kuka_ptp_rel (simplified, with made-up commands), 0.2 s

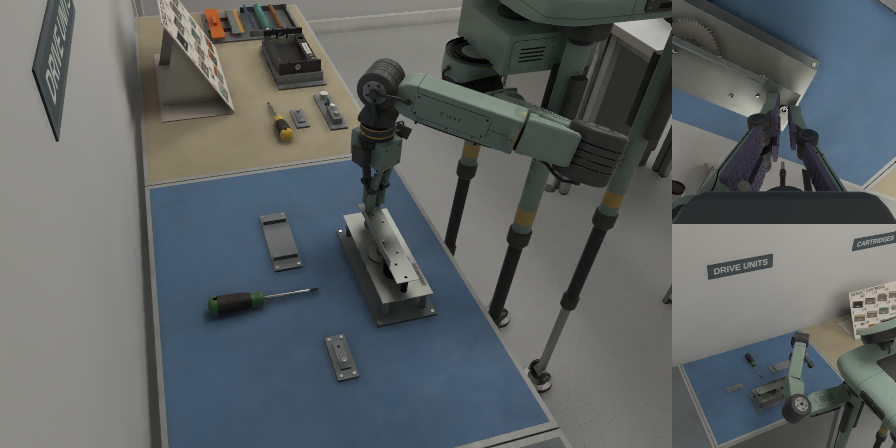R joints -100 100 68 135 67 98 116, 495 157 103, 1 0 -100, 43 -90 0, 8. Torso joints 590. Base. Camera 831 999 814, -23 -72 -66, -96 28 2

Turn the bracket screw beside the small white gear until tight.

PTP_REL {A1 0.02, A2 -0.28, A3 -0.10, A4 -0.28, A5 0.19, A6 0.71, A7 24.12}
GRIP(0.3)
